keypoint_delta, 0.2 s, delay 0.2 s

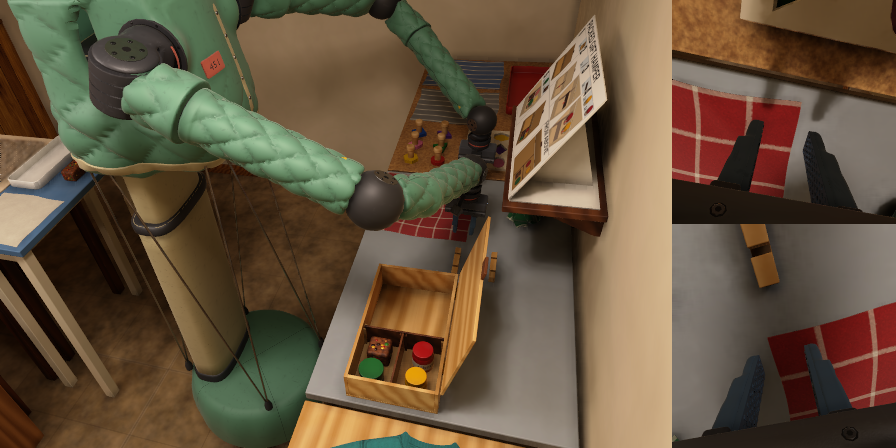R 269 1091 1204, -3 100 1, -95 -3 31, 36. L 347 1091 1456, -4 100 1, 95 4 -31, 36. Base. Camera 1129, -6 65 76, 100 10 0

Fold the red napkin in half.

R499526500491500504510501498 L498527502493499501510500496 B500500500
